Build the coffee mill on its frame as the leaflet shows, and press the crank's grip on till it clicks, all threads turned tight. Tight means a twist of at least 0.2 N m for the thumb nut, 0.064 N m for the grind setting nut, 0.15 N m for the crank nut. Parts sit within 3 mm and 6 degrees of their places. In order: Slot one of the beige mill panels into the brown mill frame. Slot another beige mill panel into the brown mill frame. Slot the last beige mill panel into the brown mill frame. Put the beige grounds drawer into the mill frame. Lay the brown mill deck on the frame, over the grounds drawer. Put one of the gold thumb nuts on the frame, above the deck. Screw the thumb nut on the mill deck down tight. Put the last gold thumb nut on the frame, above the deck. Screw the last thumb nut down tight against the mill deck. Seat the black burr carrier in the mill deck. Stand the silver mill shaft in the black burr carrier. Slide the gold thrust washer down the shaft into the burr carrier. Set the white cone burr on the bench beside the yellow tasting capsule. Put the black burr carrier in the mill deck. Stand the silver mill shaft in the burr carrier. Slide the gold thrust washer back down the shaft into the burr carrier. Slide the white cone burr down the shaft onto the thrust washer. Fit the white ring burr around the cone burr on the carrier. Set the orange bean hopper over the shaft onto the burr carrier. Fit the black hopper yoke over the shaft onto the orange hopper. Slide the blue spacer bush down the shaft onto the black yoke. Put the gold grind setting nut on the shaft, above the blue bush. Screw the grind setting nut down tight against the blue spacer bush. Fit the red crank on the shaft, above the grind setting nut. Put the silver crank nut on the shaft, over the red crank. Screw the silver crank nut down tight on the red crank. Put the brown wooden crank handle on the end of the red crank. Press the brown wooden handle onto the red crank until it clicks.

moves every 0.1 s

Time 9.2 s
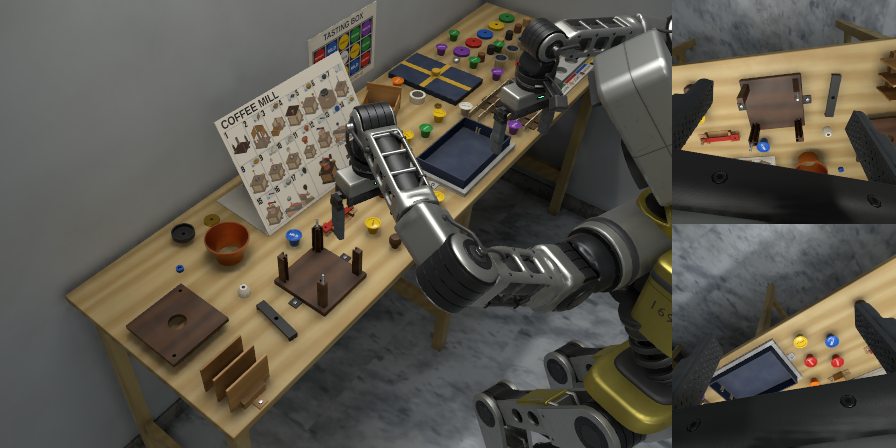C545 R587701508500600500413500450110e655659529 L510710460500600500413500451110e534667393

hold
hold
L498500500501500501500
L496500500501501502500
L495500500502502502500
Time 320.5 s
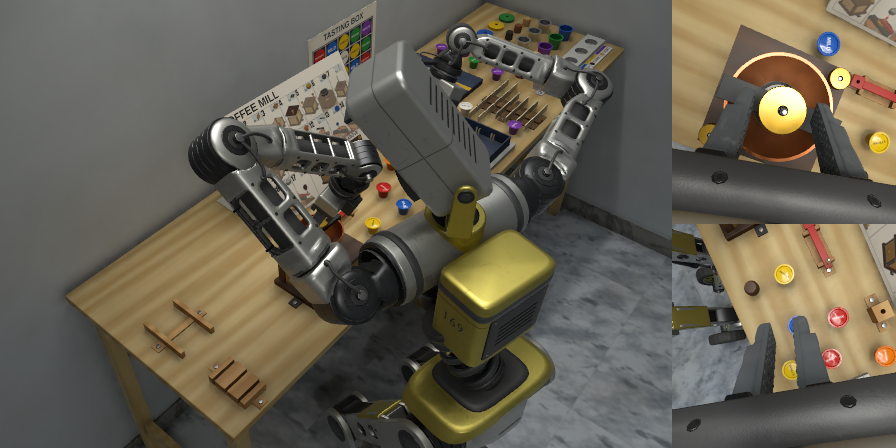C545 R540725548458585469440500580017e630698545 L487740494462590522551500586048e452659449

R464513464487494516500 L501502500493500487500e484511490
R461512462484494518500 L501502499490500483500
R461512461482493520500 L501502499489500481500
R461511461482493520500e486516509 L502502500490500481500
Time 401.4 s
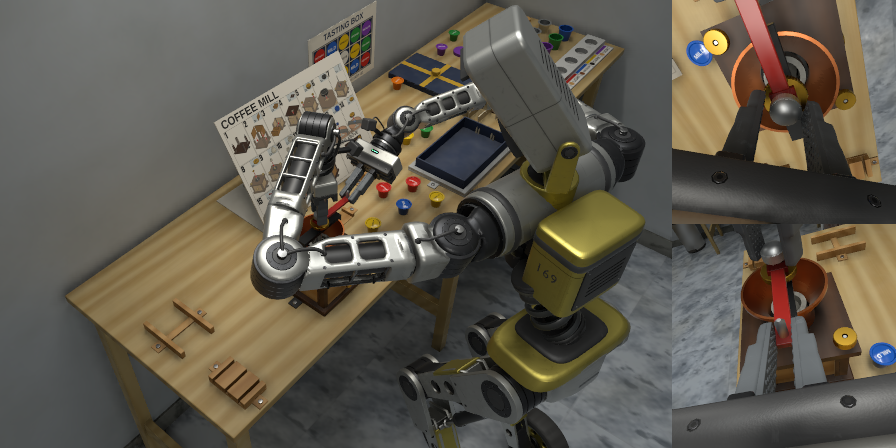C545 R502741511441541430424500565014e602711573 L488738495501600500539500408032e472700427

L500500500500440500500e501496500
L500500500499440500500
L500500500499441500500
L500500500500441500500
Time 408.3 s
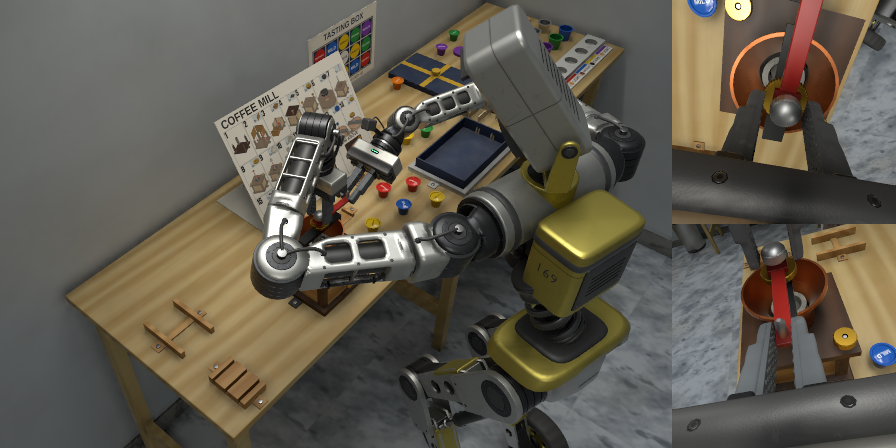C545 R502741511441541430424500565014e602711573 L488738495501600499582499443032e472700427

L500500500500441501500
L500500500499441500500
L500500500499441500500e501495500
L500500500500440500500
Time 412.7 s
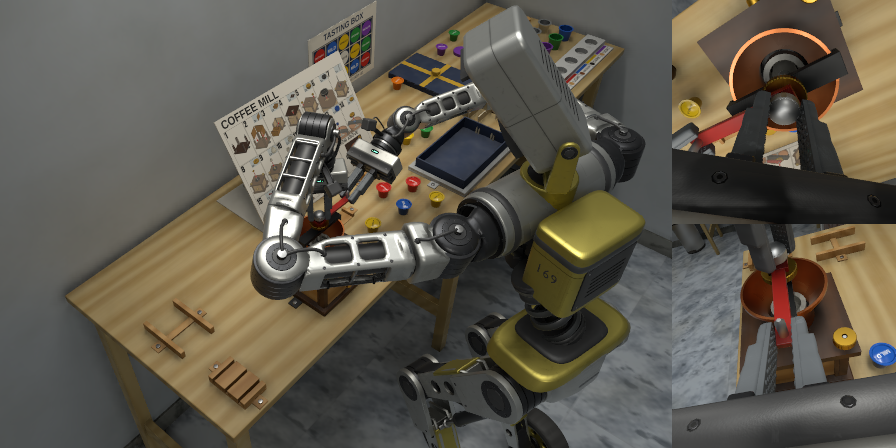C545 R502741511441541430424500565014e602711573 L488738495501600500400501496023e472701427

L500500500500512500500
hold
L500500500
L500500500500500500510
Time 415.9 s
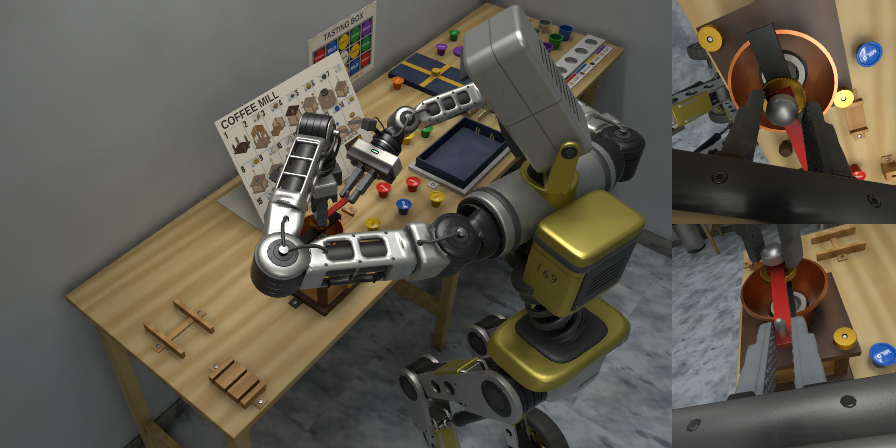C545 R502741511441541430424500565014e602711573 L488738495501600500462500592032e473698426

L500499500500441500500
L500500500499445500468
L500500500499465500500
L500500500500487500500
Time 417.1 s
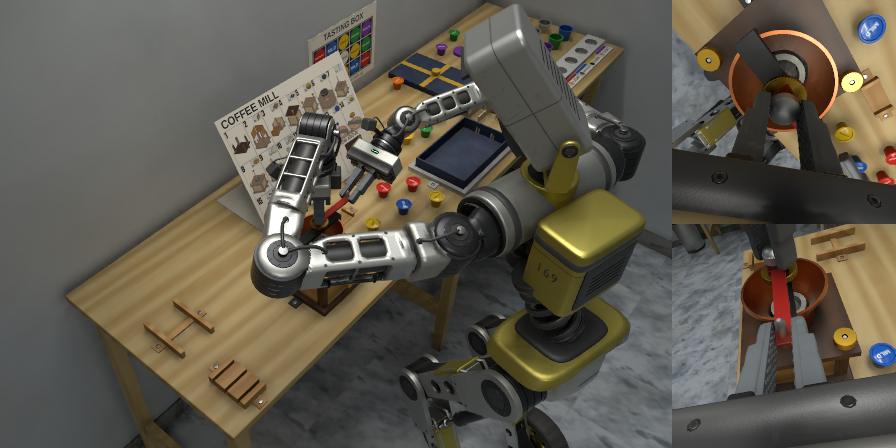C545 R502740511441541430424500565014e602711573 L488738495501600499511500599023e473699426

L500500501501560500500e500500499
L500500501501560500500
L500500501501559500500
L500500501501559499500
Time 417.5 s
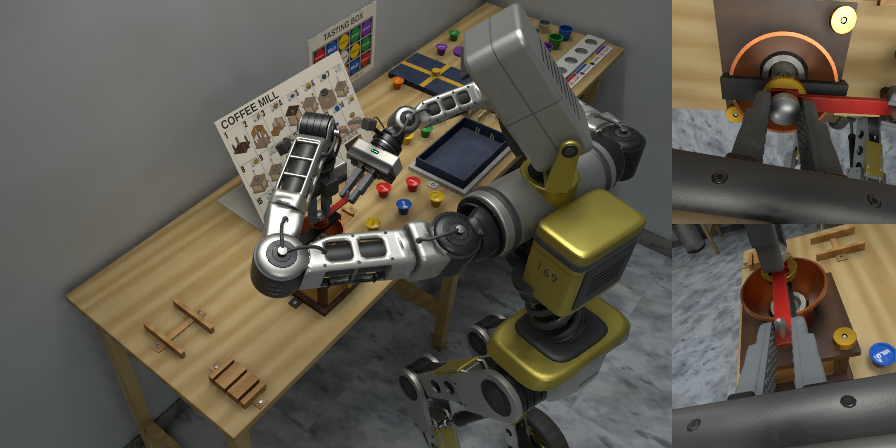C545 R502741511441541431424500565014e602711573 L488738495500600499584500554023e472699426

L500500500501560499500
L501500500501560499500e501498497
L501500500501559499500
L501500501501559499500
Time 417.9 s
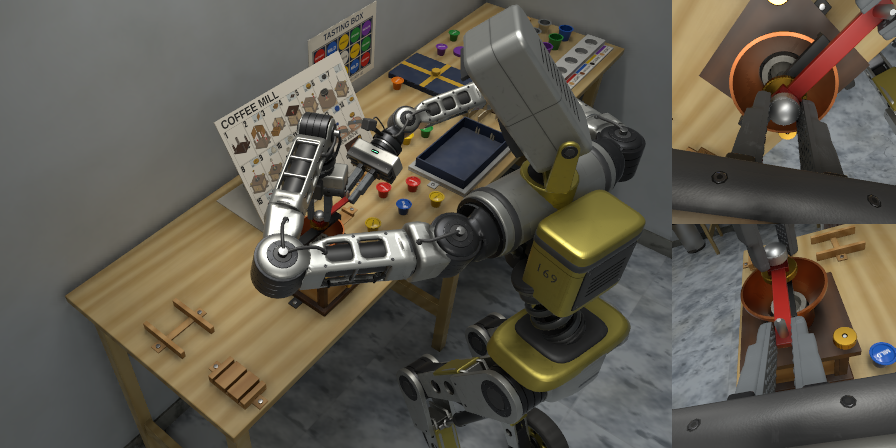C545 R502741511441541430424500565014e602711573 L488738495500600499595499468023e473699426

L500500501501560499500
L500500500501560500500
L500500500501559500500
L500500500500559500500
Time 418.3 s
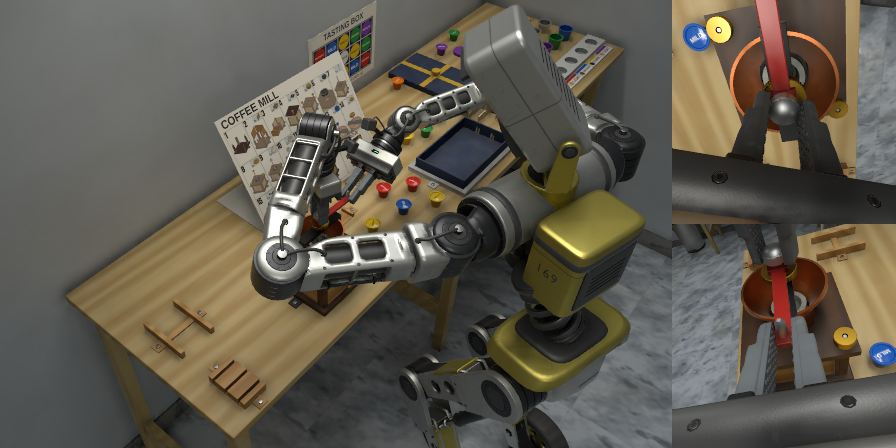C545 R502740511441541430424500565014e602711573 L488738495501600500534499406023e472701426

L500500501500560500500e500498501
L500500501501560499500
L500500501501559499500
L500500500501559500500
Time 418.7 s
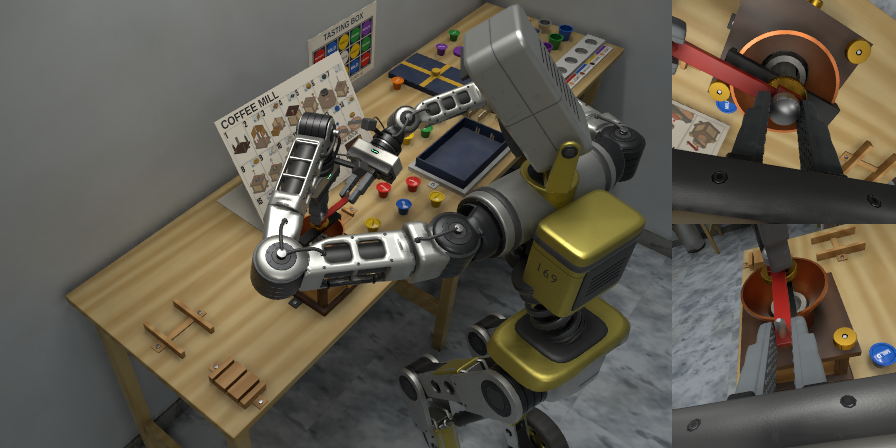C545 R502740511441541430424500565014e602711573 L488738495501600499448499415023e472701427

L500500501501560500500
L500500501501560499500
L500500501501559499500e500500498
L501500500501555500500
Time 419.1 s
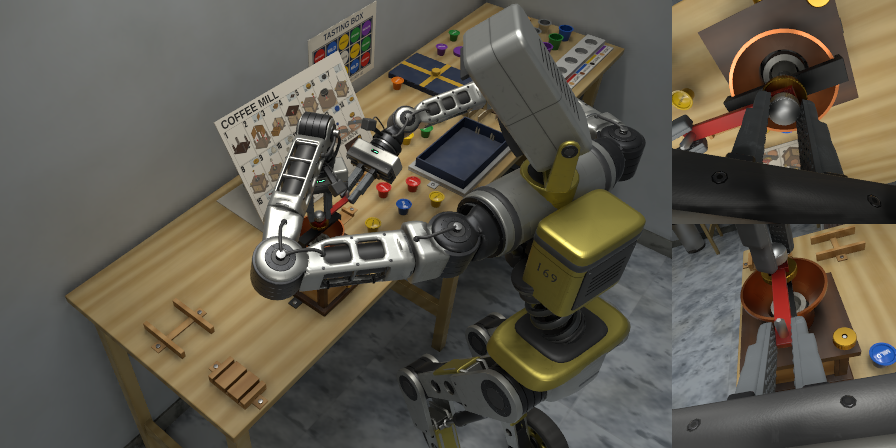C545 R502740511441541431424500565014e602711573 L488738495501600499401500486023e472701427

L501500500501535500500
hold
hold
hold
L500500500500500499510
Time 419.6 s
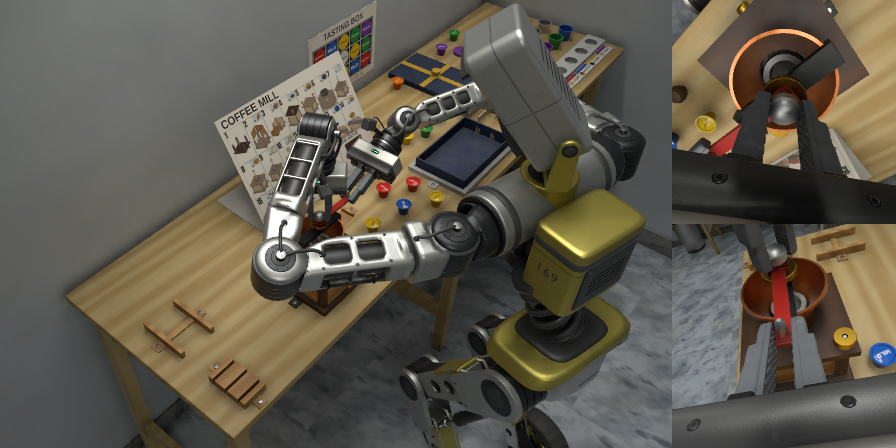C545 R502741511441541430424500565014e602711573 L488738495500600500400500507023e472702427

L500500500500500499509
hold
hold
L500500500500488500500
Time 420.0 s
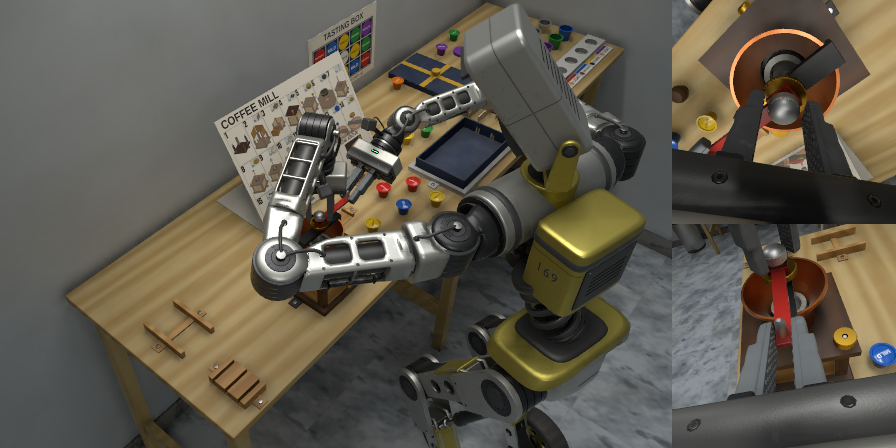C545 R502741511441541430424500565014e602711573 L488738495501600500400501507032e472702427

L500500500500466500500
L500500500500451500500
L500500500500447500500e501497498
L500500500499447500500
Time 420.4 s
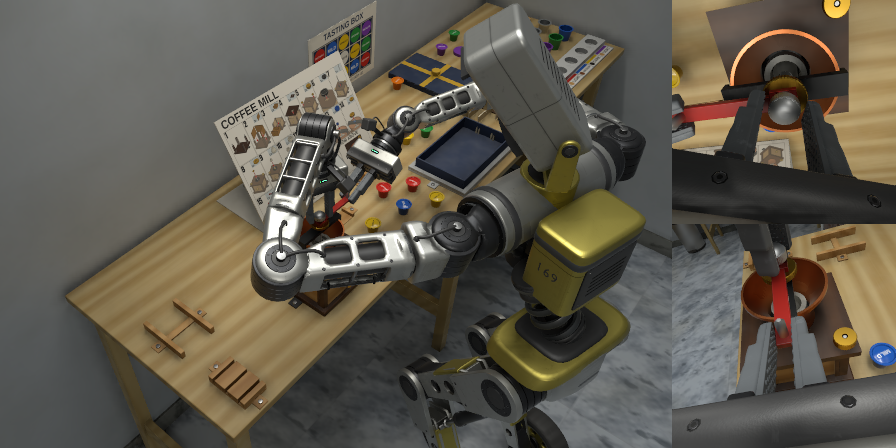C545 R502741511441541430424500565014e602711573 L488739495501600500416501446032e472701426

L500500500499446500500
L500500500499446500500
L500500500500446500500
L500500500500446500500e501497499
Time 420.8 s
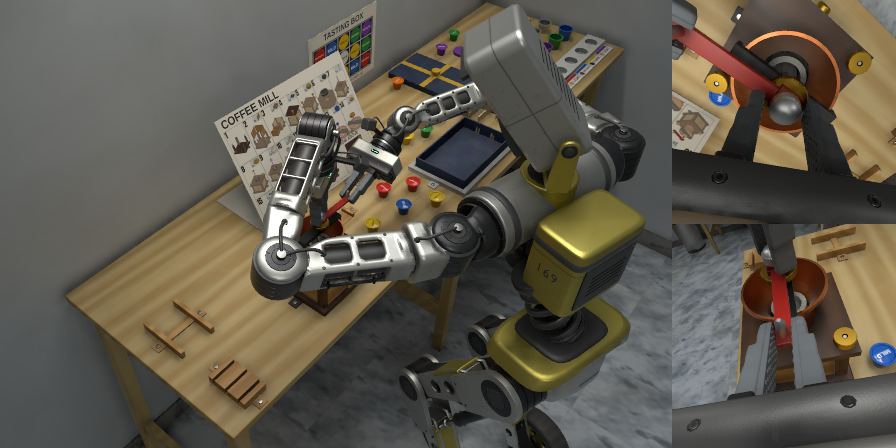C545 R502741511441541430424500565014e602711573 L488738495501600500481500402032e472701427

L500500500500446500500
L500500500499446500500
L500500500499446500500
L500500500500447501500
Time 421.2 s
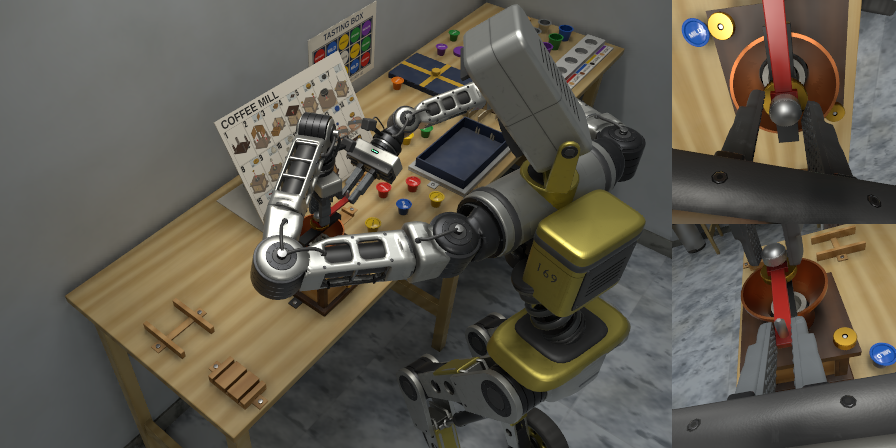C545 R502741511441541430424500565014e602711573 L488739495501600499558499419032e472700427

L500500500500447501500e501496500
L500500500500446500500
L500500500500446500500
L500501500500446500500
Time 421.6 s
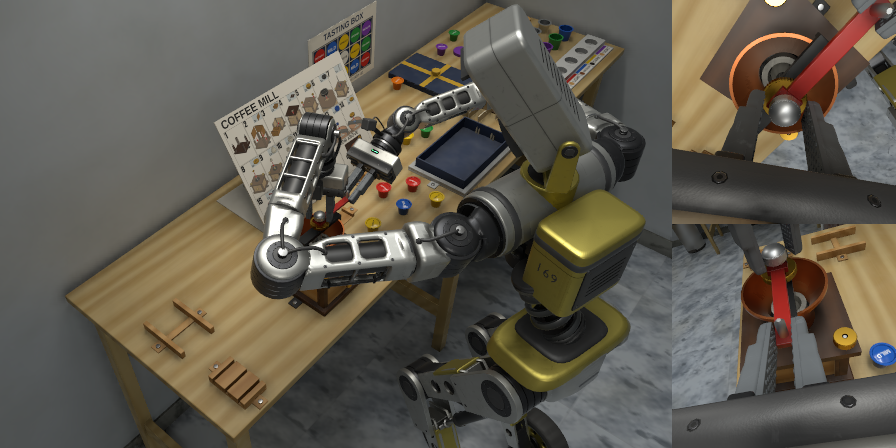C545 R502741511441541430424500565014e602711573 L488739495501600500599499486032e472700426

L500500500499446500500
L500500500499446500500
L500500500500446500500e501496498
L500500500500458500468
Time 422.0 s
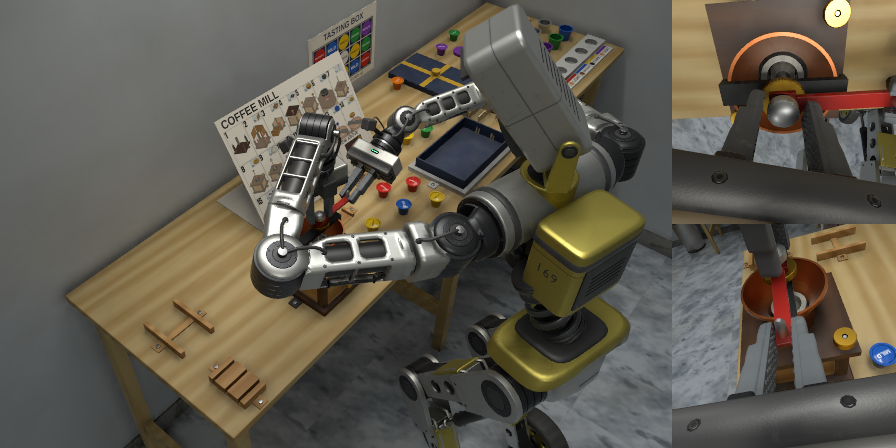C545 R502741511441541430424500565014e602711573 L488739495501600500578500563032e473699426

L500499500500480500500
L500500500500495500500
hold
L500500500500514500500
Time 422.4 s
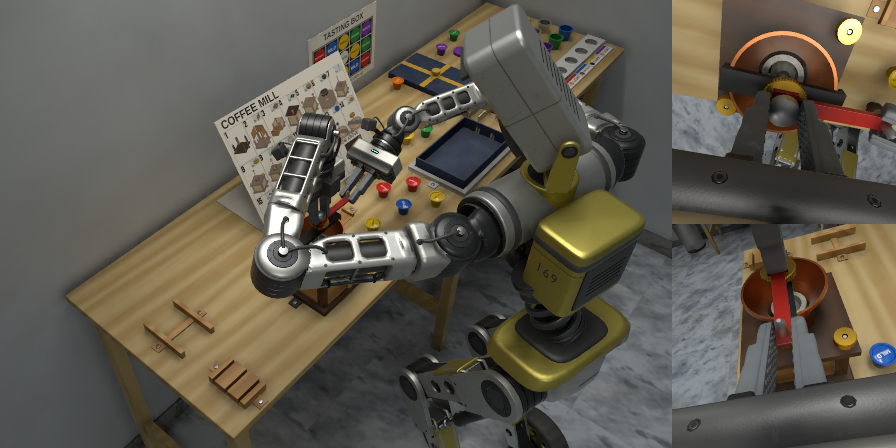C545 R502741511441541430424500565014e602711573 L488739495501600500565500576024e473699426

L500500500500537500500
L500500500501552500500
L500500500501557500500
L500500500501558500500
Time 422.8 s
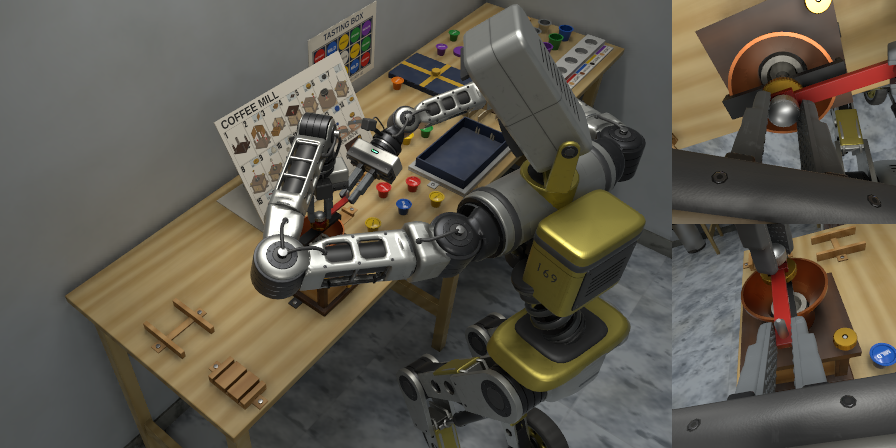C545 R502740511441541430424500565014e602711573 L488739495501600500599499517024e472700426

L500500500500558500500e500499500
L500500500500558500500
L499500500500559500500
L499500500501559500500
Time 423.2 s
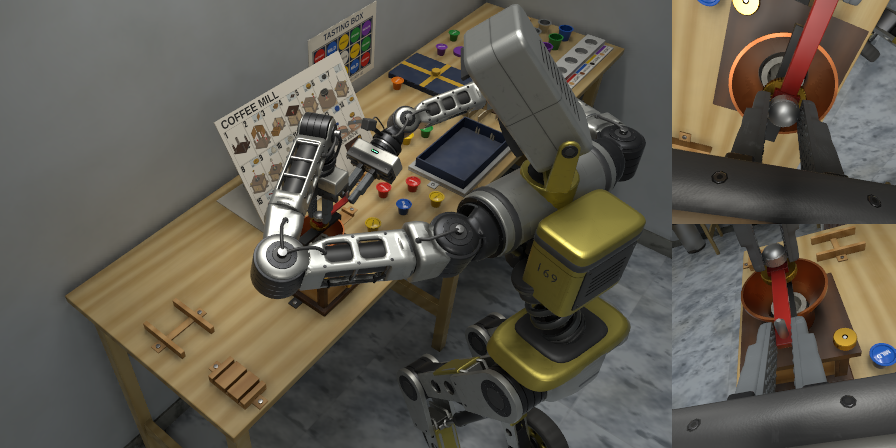C545 R502740511441541430424500565014e602711573 L488739495500600499576499435024e472700427

L499500500501558499500
L499500500501558500500e501498499
L499500500501558500500
L499500500501558500500
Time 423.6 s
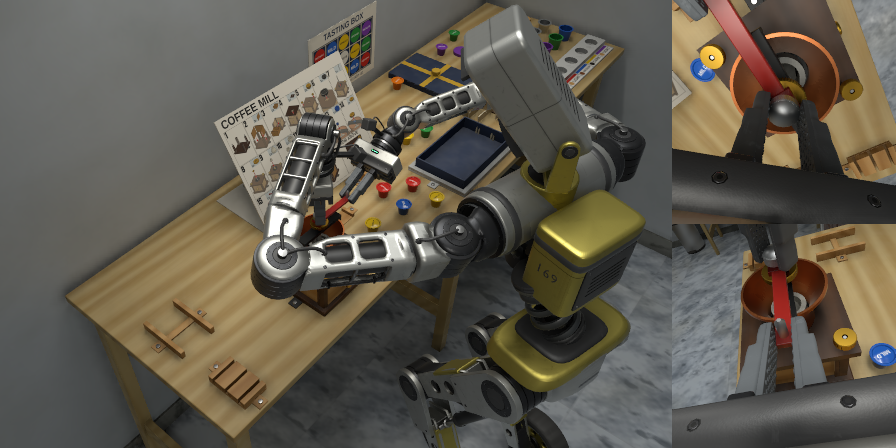C545 R502740511441541430424500565014e602711573 L488739495501600499499499400024e472700426

L499500500501558500500
L499500501501558500500
L500500501501559500500
L500500501501559500500
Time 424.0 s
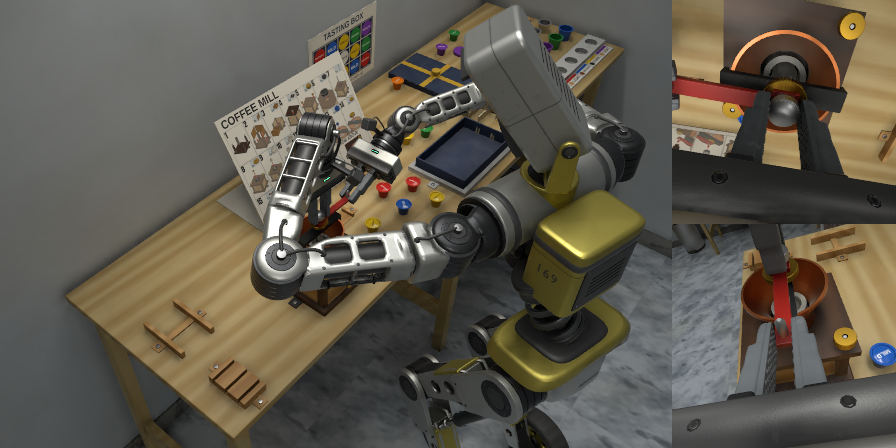C545 R502740511441541430424500565014e602711573 L488739495501600499423500437024e472701427

L500500500501559500500e501498498
L500500500501546499500
L501500500500522499500
L501500500500506500500
